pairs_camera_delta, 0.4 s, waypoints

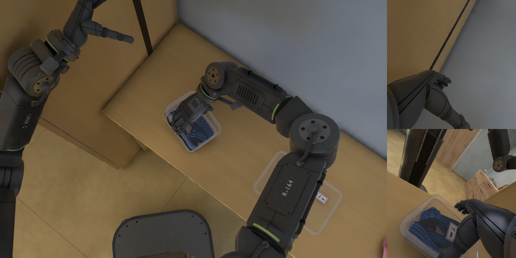R 3 -25 987, 0 28 96, -81 56 -16, 81, tips 14 -21 97, 18 101 98, 4 102 99, -10 101 96, -24 89 85. L -124 -215 601, 98 -10 15, 6 98 20, 81, tips 13 10 103, 18 -89 104, 3 -89 105, -11 -90 102, -24 -88 86. Camera 1033, 0 -25 -97

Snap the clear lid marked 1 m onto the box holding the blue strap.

R: position x=-5 y=+3 z=+5 rotation rx=-1.3 ry=+1.2 rz=-0.9 thumb thumb_x=-3 thumb_y=+4 thumb_z=+2 index index_x=+0 index_y=-11 index_z=+5 middle middle_x=+0 middle_y=-4 middle_z=+2 ring ring_x=+1 ring_y=-6 ring_z=+2 little little_x=+0 little_y=+0 little_z=+0 | L: position x=+0 y=+0 z=+0
